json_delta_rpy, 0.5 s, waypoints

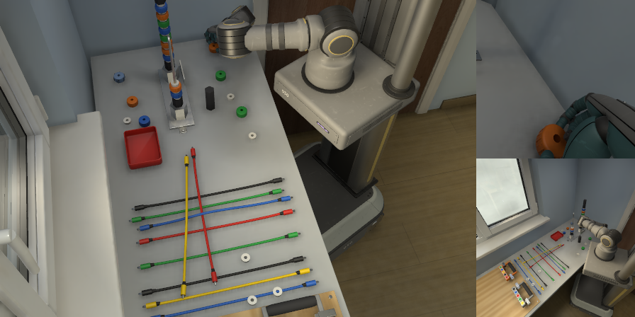R 133 -459 12, 17 0 -98, 0 -100 0, 18, tips 13 16 90, 14 58 91, 5 36 61. Base. Camera 915 683 1344, -35 -45 -82, -79 61 0

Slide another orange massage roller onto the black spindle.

{"arm": {"position": {"x": 50.9, "y": 49.1, "z": 90.0}, "rotation": {"roll": -0.1, "pitch": -0.1, "yaw": 0.0}, "grip": 0.02, "thumb": {"thumb_x": 1.0, "thumb_y": 6.0, "thumb_z": -1.0}, "index": {"index_x": 1.0, "index_y": -7.0, "index_z": -1.3}, "middle": {"middle_x": 0.0, "middle_y": 0.1, "middle_z": -5.9}}, "base": {"forward": 0.1, "left": -0.3, "turn_left": 0.0}}
